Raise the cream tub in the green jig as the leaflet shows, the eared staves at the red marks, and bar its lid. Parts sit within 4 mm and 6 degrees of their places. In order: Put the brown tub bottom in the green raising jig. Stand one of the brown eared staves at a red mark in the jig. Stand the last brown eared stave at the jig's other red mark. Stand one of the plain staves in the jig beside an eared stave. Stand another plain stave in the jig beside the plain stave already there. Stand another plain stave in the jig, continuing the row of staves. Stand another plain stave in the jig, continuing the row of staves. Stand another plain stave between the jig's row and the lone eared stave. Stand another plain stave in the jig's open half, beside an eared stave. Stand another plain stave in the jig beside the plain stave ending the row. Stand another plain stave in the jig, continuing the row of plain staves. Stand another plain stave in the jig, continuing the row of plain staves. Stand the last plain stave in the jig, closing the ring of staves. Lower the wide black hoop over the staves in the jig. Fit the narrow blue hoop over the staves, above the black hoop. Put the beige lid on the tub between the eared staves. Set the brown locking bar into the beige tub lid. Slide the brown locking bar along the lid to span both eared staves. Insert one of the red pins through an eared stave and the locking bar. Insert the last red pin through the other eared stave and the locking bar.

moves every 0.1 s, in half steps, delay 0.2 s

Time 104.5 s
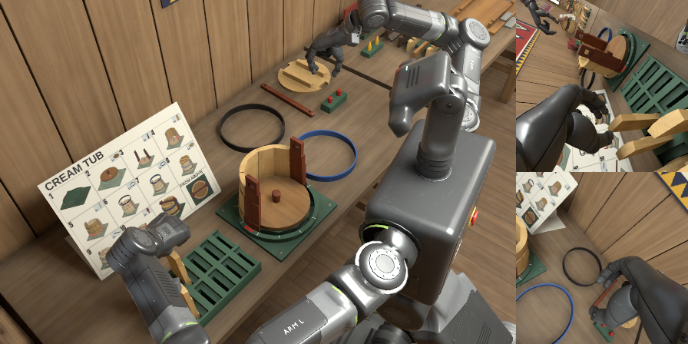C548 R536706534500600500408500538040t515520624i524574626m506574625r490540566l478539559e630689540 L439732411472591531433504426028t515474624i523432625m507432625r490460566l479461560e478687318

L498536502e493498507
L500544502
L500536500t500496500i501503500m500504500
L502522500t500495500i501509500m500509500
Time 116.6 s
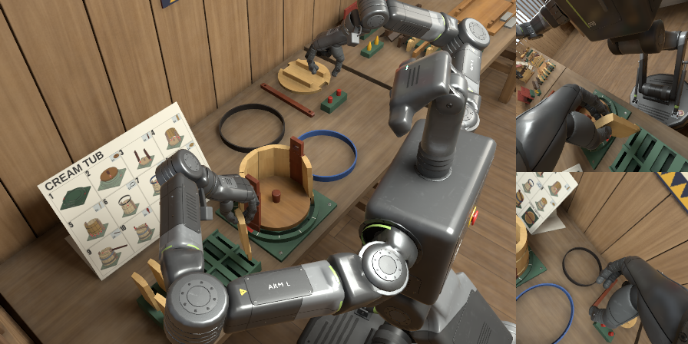C548 R536706534500600500408500538040t515520624i524574626m506574625r490540566l478539559e629690540 L482724426504600501406504467010t515466624i524442625m506441625r490459557l478458551e466675345

L606514605502540498500e500498655
L606518605502542498500e515502661
L604522601502540498500t502491497m500503498e529510662
L592520588502536498500e535526641
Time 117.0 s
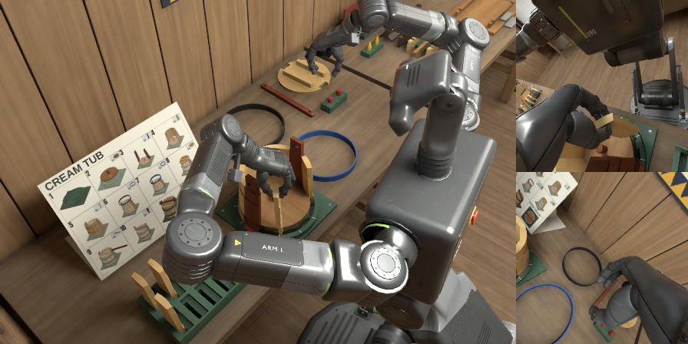C548 R536706535500600500408500538040t515520624i524574626m506574625r490540566l478539559e629690540 L503726446505600500400505494010t515466624i524442625m506441625r490457556l478458551e464672373

L575518571502528500500t501492498m500503499e532540614
L544510540502516500500t501490497
Lt502489497i499507498m500504499
L502498498
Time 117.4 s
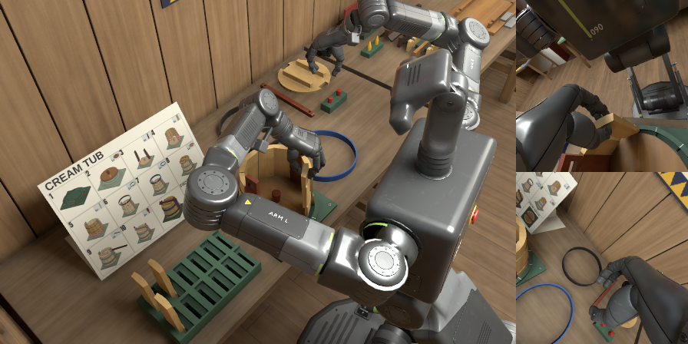C548 R537706535500600500408500538040t515520624i524574626m506574625r490540566l478539559e629689540 L521730464506600498402506518010t515467624i524442625m506441625r490457556l478458551e470677401

L500498496m500505498
hold
L500500502500496498500t501491498m499504499
L496504504500490496500i498506498m499503499e493520495
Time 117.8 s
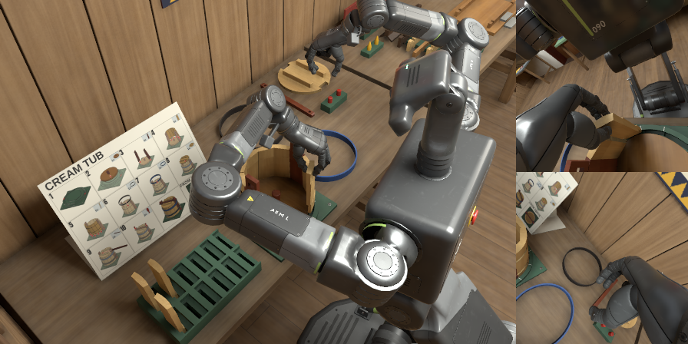C548 R536706534500600500407500538040t515520624i524574626m506574625r490540566l478539559e629690540 L523731466505600499402506520010t515466624i524442626m507441625r490457556l478458551e471678404

L494510505499488494500t501492498
L494520503t502493498i499505498m500502499e494532499
L498524500t502494498r500500501l500500501e496530500
L500524498i500504498m500501499
